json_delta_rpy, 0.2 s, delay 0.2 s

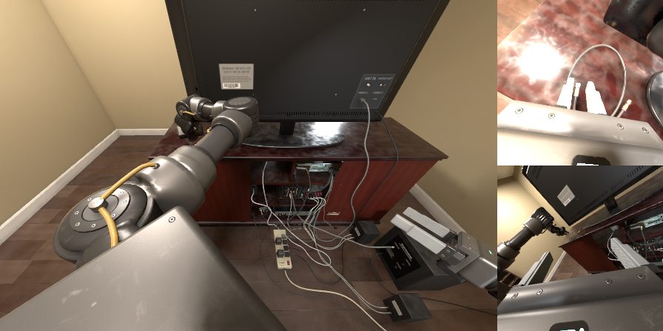R 493 -47 836, 25 97 -7, 87 -25 -43, 110. L 438 793 700, 30 60 -74, 89 -45 0, 24. Head 45 41. Camera 110 60 1161, 53 53 -66, 70 -71 0

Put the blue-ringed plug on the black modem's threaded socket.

{"left": {"position": {"x": 0.6, "y": 1.3, "z": -5.1}, "rotation": {"roll": 2.5, "pitch": -1.0, "yaw": 0.3}}}
